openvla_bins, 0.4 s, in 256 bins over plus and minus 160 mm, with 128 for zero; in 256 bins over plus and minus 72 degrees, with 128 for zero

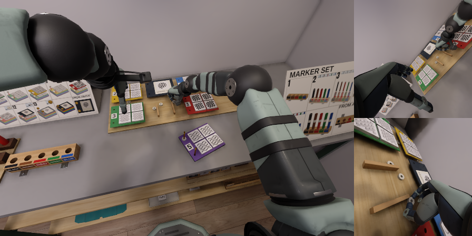R -15 -79 792, -4 60 80, -67 -60 43, 6, tips 14 25 90, 15 51 92, 6 37 55, -8 32 49. L -148 -58 440, 0 63 77, 21 76 -62, 81, tips 13 10 103, 18 -89 104, 3 -89 105, -11 -90 102. Base. Camera 1373, 0 -63 -77

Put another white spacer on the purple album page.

131 119 97 128 126 126 9 128 128 128 128 128 128 128 128 128 128 128 128 128 128 128 128 128 128 255 128 128 128 128 128 128 128 128 128 128 128 128 128 128 128
